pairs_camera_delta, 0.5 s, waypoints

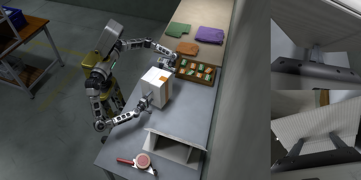R 131 48 1547, 61 -63 49, 13 68 72, 90. L 261 -96 1638, -35 89 30, -79 -45 41, 0. Base. Camera 1411, -4 -63 -77

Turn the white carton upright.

R: position x=+3 y=-14 z=+11 rotation rx=+21.6 ry=-21.8 rz=+18.6 | L: position x=-8 y=-6 z=+7 rotation rx=-0.7 ry=-1.1 rz=-0.1 grip=+1 | base forward=+0 left=+0 turn_left=+0.0
